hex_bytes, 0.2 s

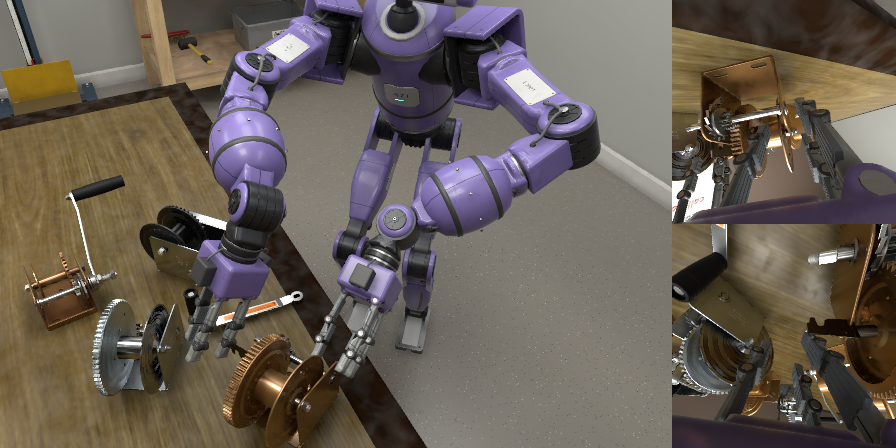R -215 761 626, -40 86 -31, 62 0 -79, 40. L 2 792 615, -45 53 -72, 85 0 -53, 44. Camera 907, 0 64 77, 100 -1 0

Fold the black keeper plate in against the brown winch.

8B77E97AB800800800B0F7FA8078B0800800800A8B
